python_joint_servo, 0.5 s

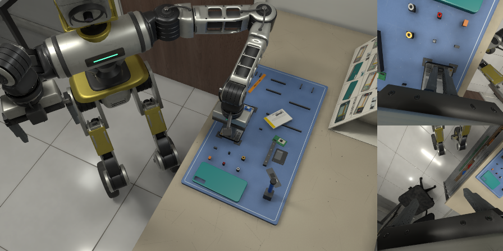R joints 155 36 -120 94 -40 101 -131, 359 -183 381, 0 0 -100, 0 100 0, 110. L joints 86 73 -96 121 -96 82 -1, 358 300 36, -1 0 -100, -76 -65 0, 14. Torso joints 342. Base. Camera 910 -45 1059, -52 19 -83, 40 92 -4
right.servo_j([2.707, 0.633, -2.101, 1.644, -0.707, 1.768, -2.292])
right.gripper.move(0.110)
left.servo_j([1.496, 1.273, -1.673, 2.112, -1.675, 1.438, -0.020])
left.gripper.move(0.014)
torso.move(0.342)
base.move(0.000, 0.000, 0.000)

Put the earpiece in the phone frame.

left.servo_j([1.482, 1.272, -1.679, 2.109, -1.690, 1.423, -0.021])
left.gripper.move(0.011)
